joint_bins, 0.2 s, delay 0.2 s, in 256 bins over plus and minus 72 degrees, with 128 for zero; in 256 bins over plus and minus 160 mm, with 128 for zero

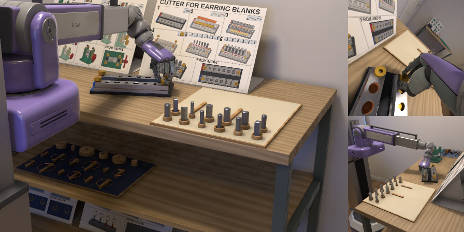R joints -8 81 174 -39 -88 101, 708 -27 53, 0 -4 -100, 1 -100 4, 16, tips 14 32 121, 21 64 123, 2 62 122, -8 30 74, -17 31 65. Torso joints 702. Base. Camera -864 -854 626, 83 42 -37, 45 -89 1

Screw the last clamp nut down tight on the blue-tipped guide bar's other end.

129 128 144 132 117 142 3 127 124 131 129 131 130 129 130 129 128 127 126 128 128 126 128 128 128 128
